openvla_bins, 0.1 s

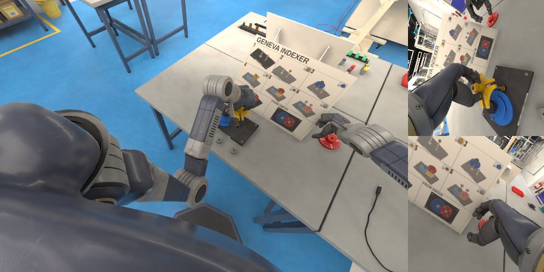R 452 -24 648, -10 29 95, 55 -78 30, 44, tips 15 17 124, 23 76 125, 6 76 125, -10 40 66, -21 39 59. L 148 -115 668, -3 15 99, -97 22 -6, 20, tips 15 -30 124, 24 -64 125, 7 -66 125, -10 -43 56, -22 -42 51. Camera 661, 0 -50 -87

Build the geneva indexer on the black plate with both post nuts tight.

146 129 132 129 130 141 116 128 128 128 128 128 128 128 128 128 128 128 128 128 128 128 130 130 131 128 127 125 13 128 128 128 128 128 128 128 128 128 128 128 128 128 128 128
